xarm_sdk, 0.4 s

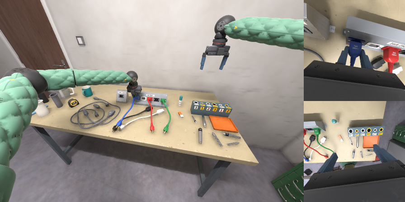R 799 -364 373, 0 0 -100, 0 -100 0, 110. L 913 148 83, 22 -4 -97, -18 -98 0, 34. Camera 151 0 543, 84 1 -55, 1 -100 0
right.set_servo_cartesian([799.3, -363.6, 372.9, -180.0, 0.1, 0.0])
right.set_gripper_position(850)
left.set_servo_cartesian([913.1, 148.3, 83.4, -179.9, -13.0, -10.2])
left.set_gripper_position(262)

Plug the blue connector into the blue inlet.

right.set_servo_cartesian([800.5, -364.1, 372.1, -180.0, 0.2, 0.0])
left.set_servo_cartesian([920.4, 147.0, 78.8, -180.2, -13.7, -10.0])
left.set_gripper_position(0)
